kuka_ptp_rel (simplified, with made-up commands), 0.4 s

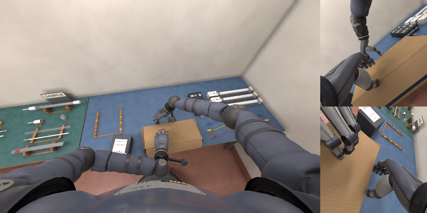R joints 56 14 -94 58 -92 47 127, 500 -23 846, -2 -23 -97, -3 97 -22, 62, tips 14 8 124, 21 84 125, 4 84 125, -13 85 122, -27 87 109. L joints 26 17 -99 101 -34 -88 102, 354 -29 895, 35 -5 -94, -94 1 -35, 51, tips 13 -19 124, 21 -86 125, 4 -85 125, -12 -86 121, -28 -88 109. Torso joints 893. Base. Head 0 56. Camera 122 1 1593, 56 0 -83, 0 -100 0

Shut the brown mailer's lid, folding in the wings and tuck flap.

R: PTP_REL {A1 0.03, A2 -0.08, A3 -0.02, A4 -0.06, A5 -0.02, A6 0.03, A7 0.06}
R: GRIP(62.7)
R: SET_index({index_x -0.6, index_y 1.0, index_z 0.0})
L: PTP_REL {A1 -3.72, A2 -1.69, A3 -3.48, A4 -1.76, A5 -6.93, A6 -3.26, A7 2.67}
L: GRIP(59.6)
L: SET_thumb({thumb_x 1.2, thumb_y 14.4, thumb_z 2.3})
L: SET_index({index_x 0.0, index_y -3.5, index_z 0.0})
L: SET_middle({middle_x 0.0, middle_y -1.9, middle_z 0.0})
L: SET_ring({ring_x -0.1, ring_y -3.5, ring_z 0.0})
L: SET_little({little_x -0.2, little_y -3.4, little_z -1.1})
